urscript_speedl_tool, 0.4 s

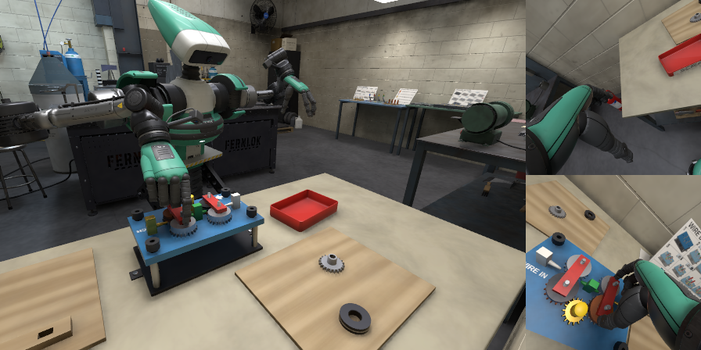R -167 260 462, -1 100 0, 58 0 -81, 50, tips 15 2 125, 15 92 126, 6 43 69, -10 40 62, -21 39 56. L 134 131 1017, 1 100 0, -83 1 55, 96, tips 15 12 123, 21 -106 124, 4 -106 125, -13 -107 122, -28 -104 102. Base. Camera 383, 1 36 93, 100 -3 0

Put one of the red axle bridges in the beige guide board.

speedl(in_tool([0.000, 0.001, -0.007, 0.00, 0.00, 0.00]), a=5) # right
rq_move(160) # right
set_thumb([0.000, 0.000, 0.000]) # right
set_index([0.000, 0.000, 0.000]) # right
set_middle([-0.001, 0.000, -0.009]) # right
set_ring([0.000, 0.002, -0.010]) # right
set_little([-0.002, 0.003, -0.009]) # right
speedl(in_tool([0.000, 0.000, 0.000, 0.00, 0.00, 0.00]), a=5) # left
rq_move(0) # left
set_thumb([0.000, 0.000, 0.000]) # left
set_index([0.000, 0.000, 0.000]) # left
set_middle([0.000, 0.000, 0.000]) # left
set_ring([0.000, 0.000, 0.000]) # left
set_little([0.000, 0.000, 0.000]) # left
set_base([0.000, 0.000, 0.000])
